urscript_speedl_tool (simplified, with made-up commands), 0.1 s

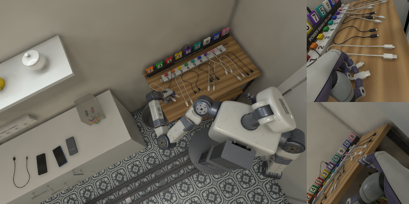R 482 1415 453, -92 -2 40, 40 -1 92, 96, tips 15 -12 123, 21 106 124, 4 106 125, -13 107 122, -28 104 102. L -40 1410 490, 31 93 -21, -60 1 -80, 3, tips 18 -33 106, 18 -60 108, 6 -44 67, -9 -40 59, -21 -39 53. Base. Camera 2256, -13 94 32, 99 13 0

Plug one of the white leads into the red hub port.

right: speedl(in_tool([0.000, 0.000, 0.000, 0.00, 0.00, 0.00]), a=5)
right: rq_move(0)
right: set_thumb([0.000, 0.000, 0.000])
right: set_index([0.000, 0.000, 0.000])
right: set_middle([0.000, 0.000, 0.000])
right: set_ring([0.000, 0.000, 0.000])
right: set_little([0.000, 0.000, 0.000])
left: speedl(in_tool([-0.081, -0.093, -0.105, 0.20, -1.07, 0.50]), a=5)
left: rq_move(255)
left: set_thumb([0.000, 0.011, 0.000])
left: set_index([0.000, 0.000, 0.000])
left: set_middle([0.000, -0.001, -0.013])
left: set_ring([0.000, 0.000, 0.000])
left: set_little([-0.003, -0.011, -0.007])
set_base([0.000, 0.000, 0.00])
